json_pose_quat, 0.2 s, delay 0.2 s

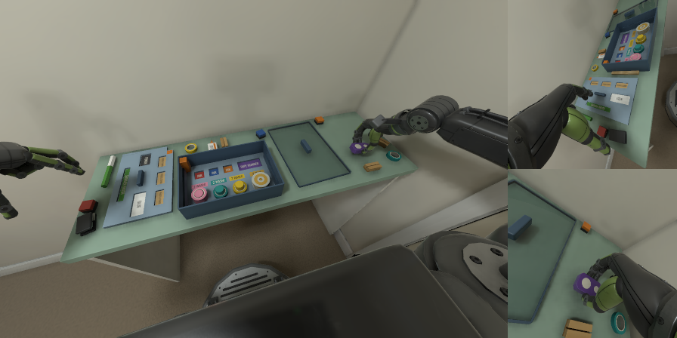R 413 -505 841, 0 -1 -100, 98 -19 0, 33, tips 15 22 124, 24 69 125, 6 70 125, -10 41 58, -21 41 52. L 380 339 967, 0 0 -100, -72 70 0, 96, tips 15 12 123, 24 -105 124, 6 -106 125, -10 -40 66, -21 -39 60. Base. Head -15 52. Camera 92 -21 1262, 60 -16 -79, -27 -96 0
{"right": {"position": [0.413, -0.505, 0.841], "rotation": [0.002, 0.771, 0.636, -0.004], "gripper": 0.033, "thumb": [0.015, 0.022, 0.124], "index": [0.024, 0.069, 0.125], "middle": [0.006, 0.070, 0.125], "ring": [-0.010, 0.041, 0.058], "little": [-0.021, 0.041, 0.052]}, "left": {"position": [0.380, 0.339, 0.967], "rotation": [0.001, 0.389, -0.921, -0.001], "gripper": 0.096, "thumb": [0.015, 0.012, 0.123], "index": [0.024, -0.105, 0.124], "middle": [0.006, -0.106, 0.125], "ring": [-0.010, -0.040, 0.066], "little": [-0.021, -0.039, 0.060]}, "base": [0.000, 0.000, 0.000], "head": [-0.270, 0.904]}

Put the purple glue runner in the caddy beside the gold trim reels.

{"right": {"position": [0.423, -0.500, 0.842], "rotation": [0.002, 0.864, 0.504, -0.004], "gripper": 0.018, "thumb": [0.017, 0.041, 0.119], "index": [0.023, 0.060, 0.123], "middle": [0.005, 0.062, 0.122], "ring": [-0.010, 0.042, 0.056], "little": [-0.021, 0.042, 0.051]}}
